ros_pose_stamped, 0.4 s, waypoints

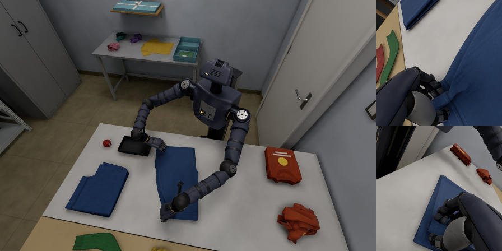R 456 -139 827, -10 13 -99, -59 79 17, 26, tips 15 26 124, 21 67 125, 4 68 125, -13 68 122, -27 70 109. L 717 223 830, -4 22 -97, -63 75 20, 26, tips 15 -26 124, 21 -67 125, 4 -67 125, -13 -68 122, -28 -70 109. Base. Camera 837 435 1908, -48 -40 -78, -66 75 2
right_pose: {position: {x: 0.4564, y: -0.1394, z: 0.8268}, orientation: {x: 0.316, y: -0.945, z: -0.080, w: 0.028}}
right_gripper: {position: 0.0263}
right_thumb: {thumb_x: 0.0148, thumb_y: 0.0263, thumb_z: 0.1244}
right_index: {index_x: 0.0209, index_y: 0.0673, index_z: 0.1253}
right_middle: {middle_x: 0.0045, middle_y: 0.0678, middle_z: 0.1255}
right_ring: {ring_x: -0.0128, ring_y: 0.0680, ring_z: 0.1219}
right_little: {little_x: -0.0274, little_y: 0.0697, little_z: 0.1093}
left_pose: {position: {x: 0.7172, y: 0.2226, z: 0.8300}, orientation: {x: -0.337, y: 0.935, z: 0.112, w: 0.018}}
left_gripper: {position: 0.0261}
left_thumb: {thumb_x: 0.0150, thumb_y: -0.0262, thumb_z: 0.1242}
left_index: {index_x: 0.0209, index_y: -0.0673, index_z: 0.1252}
left_middle: {middle_x: 0.0039, middle_y: -0.0674, middle_z: 0.1252}
left_ring: {ring_x: -0.0127, ring_y: -0.0679, ring_z: 0.1218}
left_little: {little_x: -0.0275, little_y: -0.0696, little_z: 0.1092}
base: {forward: 0.0000, left: 0.0000, turn_left: 0.000}

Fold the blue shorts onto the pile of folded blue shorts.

right_pose: {position: {x: 0.4832, y: -0.1661, z: 0.8591}, orientation: {x: 0.295, y: -0.954, z: -0.045, w: 0.012}}
right_gripper: {position: 0.0264}
right_thumb: {thumb_x: 0.0148, thumb_y: 0.0261, thumb_z: 0.1249}
right_index: {index_x: 0.0208, index_y: 0.0677, index_z: 0.1249}
right_middle: {middle_x: 0.0043, middle_y: 0.0681, middle_z: 0.1248}
right_ring: {ring_x: -0.0128, ring_y: 0.0681, ring_z: 0.1219}
right_little: {little_x: -0.0276, little_y: 0.0692, little_z: 0.1092}
left_pose: {position: {x: 0.7331, y: 0.1920, z: 0.8609}, orientation: {x: -0.385, y: 0.917, z: 0.095, w: 0.049}}
left_gripper: {position: 0.0259}
left_thumb: {thumb_x: 0.0148, thumb_y: -0.0255, thumb_z: 0.1242}
left_index: {index_x: 0.0209, index_y: -0.0679, index_z: 0.1252}
left_middle: {middle_x: 0.0038, middle_y: -0.0672, middle_z: 0.1251}
left_ring: {ring_x: -0.0126, ring_y: -0.0676, ring_z: 0.1218}
left_little: {little_x: -0.0270, little_y: -0.0702, little_z: 0.1089}
